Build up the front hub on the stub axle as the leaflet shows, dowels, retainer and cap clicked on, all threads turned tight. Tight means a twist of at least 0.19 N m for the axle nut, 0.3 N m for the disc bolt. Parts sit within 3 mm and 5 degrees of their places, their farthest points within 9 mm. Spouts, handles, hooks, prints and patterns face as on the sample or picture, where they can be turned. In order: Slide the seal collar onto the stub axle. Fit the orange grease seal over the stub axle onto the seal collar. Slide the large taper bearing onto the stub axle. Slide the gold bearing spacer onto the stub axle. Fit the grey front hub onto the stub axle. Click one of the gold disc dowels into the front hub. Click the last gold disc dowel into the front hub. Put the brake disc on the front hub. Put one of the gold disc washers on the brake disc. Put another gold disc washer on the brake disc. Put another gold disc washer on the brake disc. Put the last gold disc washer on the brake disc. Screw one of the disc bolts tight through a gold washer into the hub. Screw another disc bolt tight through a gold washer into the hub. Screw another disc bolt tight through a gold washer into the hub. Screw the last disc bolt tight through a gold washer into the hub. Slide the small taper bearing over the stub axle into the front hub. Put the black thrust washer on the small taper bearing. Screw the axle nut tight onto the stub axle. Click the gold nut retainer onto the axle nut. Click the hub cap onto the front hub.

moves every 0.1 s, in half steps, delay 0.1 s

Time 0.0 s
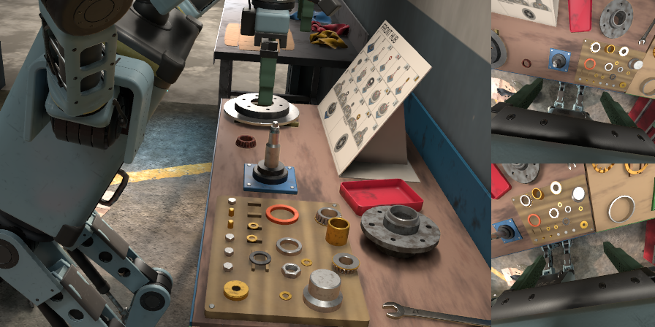C527 R513578459500600500496500400110e456531409 L535567540500600500497500400110e509541607

hold
B500501500
B499504500
B498507501
B498511501
B497515501
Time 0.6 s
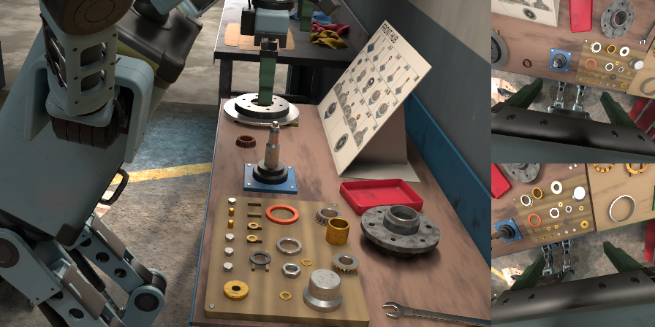C527 R513579460500600500497500400110e455531411 L535567542500600500497500400110e509541609

B496518501
B495521502
B495524502
B494527502
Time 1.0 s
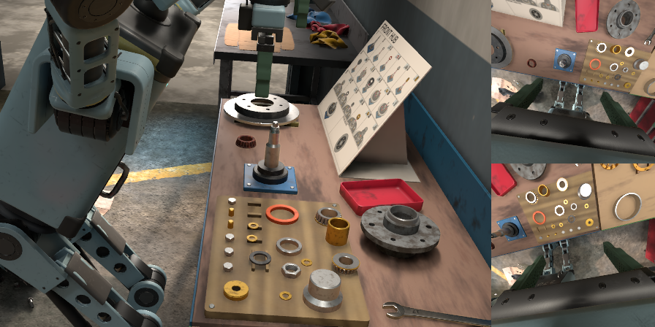C527 R512578468500600500497500400110e455531418 L533567550500600500497500400110e507541617

B494529502
B493532503
B493534503
B493535503
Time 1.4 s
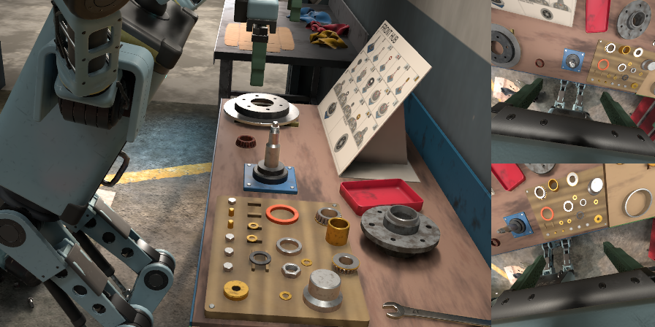C527 R510578482500600500498500400110e453531431 L531567564500600500498500400110e504541630

B492536503
B492537503
B492538503
B492538503
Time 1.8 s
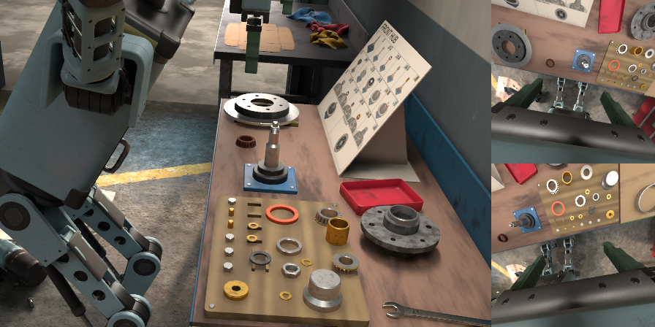C527 R507578499500600500499500400110e451531448 L528567581500600500499500400110e501541647

B491538503
B492538503
B492537502
B492536502
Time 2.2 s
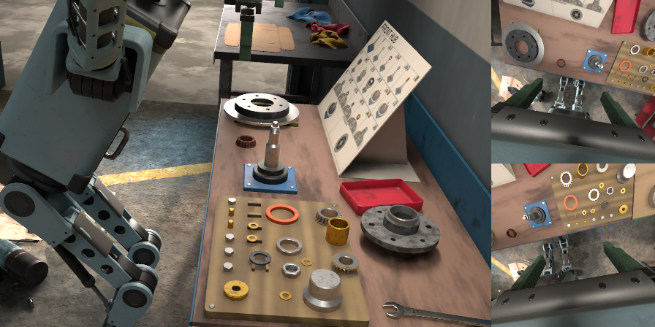C527 R505578517500600500500500400110e449531465 L524567599500600500500500400110e497541665

B493534503
B493532503
B493530502
B494528502
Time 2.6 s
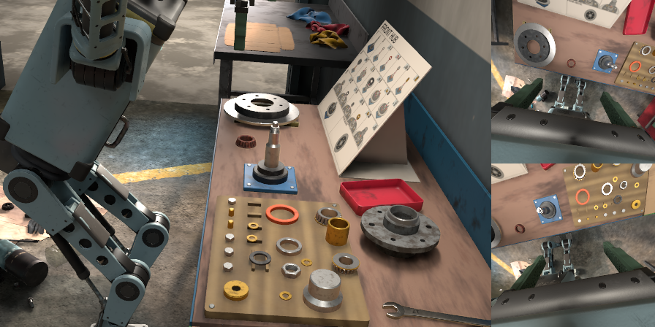C527 R502578533500600500500500400110e447531480 L521567615500600500500500400110e493541681

B495525502
B495522502
B496520502
B497516501
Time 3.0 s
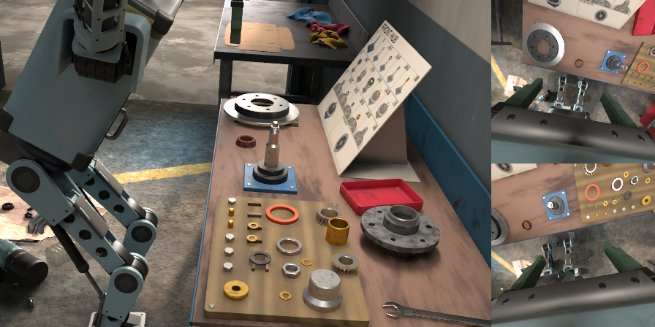C527 R500578545500600500501500400110e445531492 L518567627500600500501500400110e490541692

B497513501
B498509501
B499505500
hold
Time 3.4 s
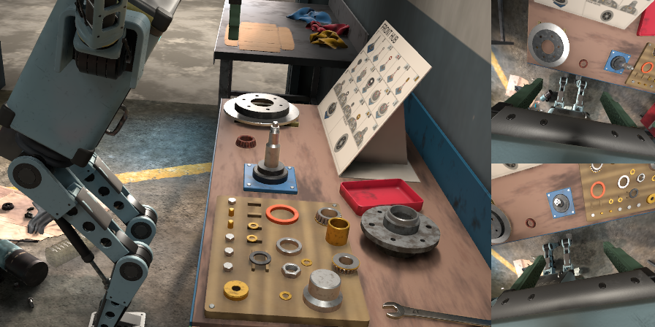C527 R499578551500600500501500400110e444531498 L517567633500600500501500400110e489541699

hold
hold
hold
hold
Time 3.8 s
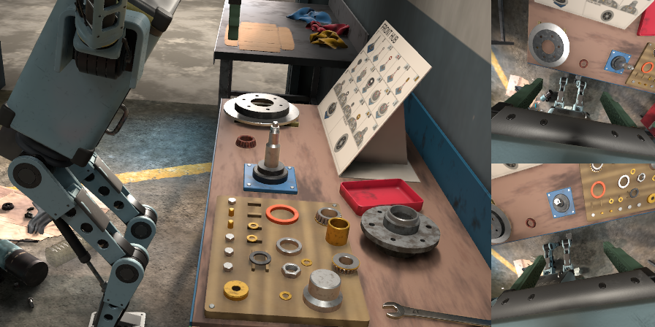C527 R499578551500600500501500400110e444531498 L517567633500600500501500400110e489541699

hold
R501500497500502500500
R504498492499506498500
R505496484501512496500
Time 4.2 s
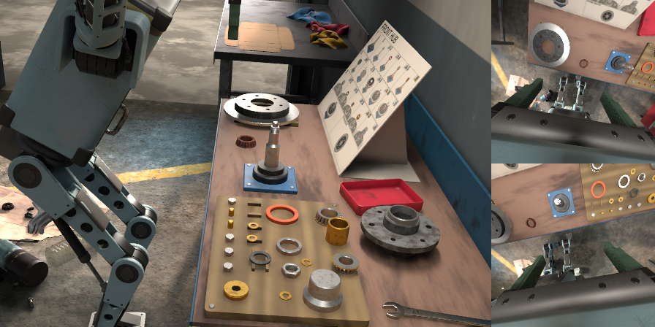C527 R499578551500600500501500400110e444531498 L517567633500600500501500400110e489541699

R505496477503518495500
R507494470502524493500
R511492463502530493500e473504490
R512492454503534491500e468506487
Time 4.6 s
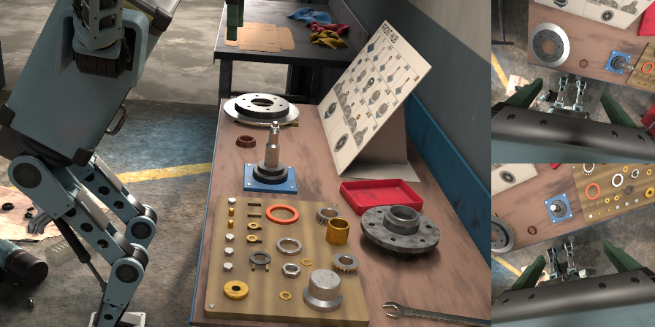C527 R500577546504600501488501401110e441533496 L517567633500600500501500400110e489541699

R510492446503540491500e465512482
R510492440505544490500e463516478
R510494434506548487500e461520477
R508494428508552487500e458524474
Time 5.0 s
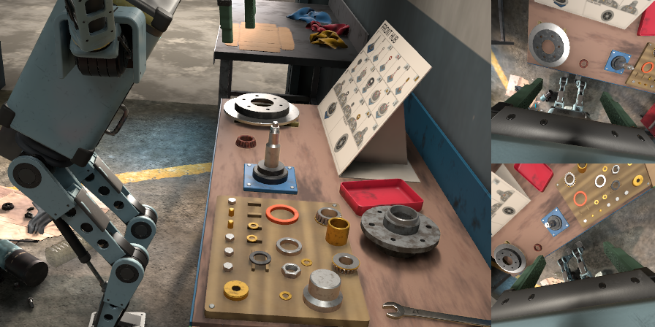C527 R503576535511599502459506409110e434535492 L517567633500600500501500400110e489541699

R506498422511556488500e460528473
R503502419513560489500e460532473
R502508417514562491500e461538473
R499512416516562491500e463542472
